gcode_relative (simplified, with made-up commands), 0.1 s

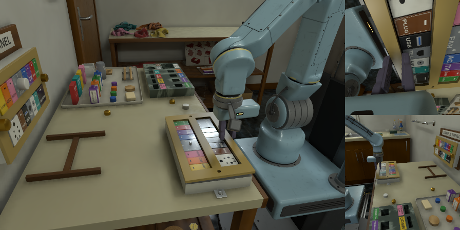R 343 131 55, -4 0 -100, 100 0 -4, 19. Camera 576 600 388, -17 -86 -48, -98 19 2

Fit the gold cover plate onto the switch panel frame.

G91 G1 X0.0 Y0.0 Z-0.9 A0.0 B0.0 C0.0 S9.1
